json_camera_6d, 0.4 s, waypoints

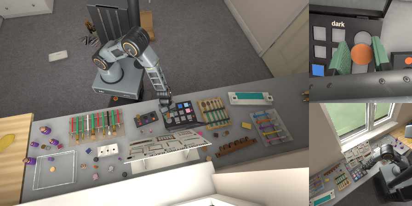R 95 84 1022, 22 78 59, -89 41 -20, 39. Base. Camera 1804, 1 -43 -90
{"arm": {"position": [0.095, 0.084, 1.022], "rotation": [0.396, 0.477, -0.785, -0.891, 0.406, -0.203], "gripper": 0.039}, "base": [0.000, 0.000, 0.000]}

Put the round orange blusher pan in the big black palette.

{"arm": {"position": [0.099, 0.082, 1.028], "rotation": [0.397, 0.477, -0.784, -0.890, 0.409, -0.202], "gripper": 0.036}, "base": [0.000, 0.000, 0.000]}
